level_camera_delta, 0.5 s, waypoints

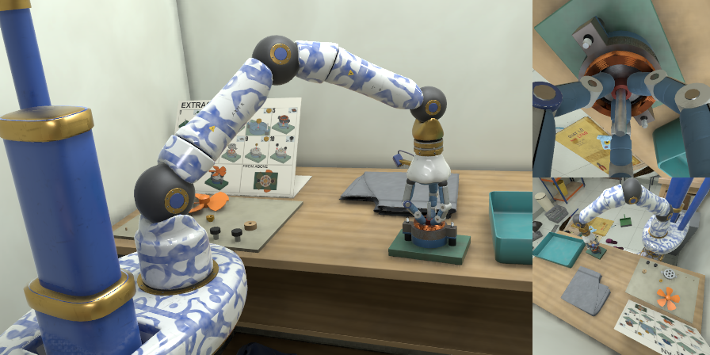R 304 518 1157, 0 100 -2, 100 1 4, 13, tips 0 -15 146, 13 7 146, -13 7 146. Base. Camera 595, -3 32 95, 99 10 0

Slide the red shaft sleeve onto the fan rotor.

R500487500500500500503t500499500i501500500m500500500 B500500500
